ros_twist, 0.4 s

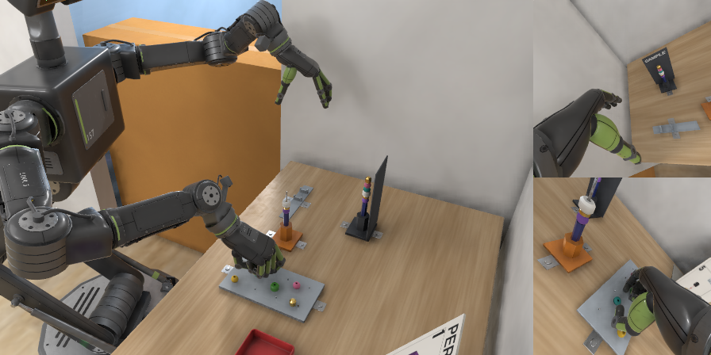R 537 -248 801, 1 0 -100, 100 -7 1, 14, tips 17 26 106, 17 68 108, 7 44 74, -10 40 66, -21 39 59. L 597 107 1046, 0 0 -100, -100 0 0, 96, tips 15 12 123, 21 -106 124, 4 -106 125, -13 -107 122, -28 -104 102. Base. Camera 660 -936 1515, -12 82 -56, 99 14 -1

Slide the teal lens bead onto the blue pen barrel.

right_twist: {linear: {x: 0.000, y: 0.000, z: -0.024}, angular: {x: 0.00, y: 0.00, z: 0.00}}
right_gripper: {position: 0.015}
right_thumb: {thumb_x: 0.000, thumb_y: 0.000, thumb_z: 0.000}
right_index: {index_x: 0.000, index_y: 0.000, index_z: 0.000}
right_middle: {middle_x: 0.000, middle_y: 0.000, middle_z: 0.000}
right_ring: {ring_x: 0.000, ring_y: 0.000, ring_z: 0.000}
right_little: {little_x: 0.000, little_y: 0.000, little_z: 0.000}
left_twist: {linear: {x: 0.000, y: 0.000, z: 0.000}, angular: {x: 0.00, y: 0.00, z: 0.00}}
left_gripper: {position: 0.096}
left_thumb: {thumb_x: 0.000, thumb_y: 0.000, thumb_z: 0.000}
left_index: {index_x: 0.000, index_y: 0.000, index_z: 0.000}
left_middle: {middle_x: 0.000, middle_y: 0.000, middle_z: 0.000}
left_ring: {ring_x: 0.000, ring_y: 0.000, ring_z: 0.000}
left_little: {little_x: 0.000, little_y: 0.000, little_z: 0.000}
cmd_vel: {linear: {x: 0.000, y: 0.000}, angular: {z: 0.000}}
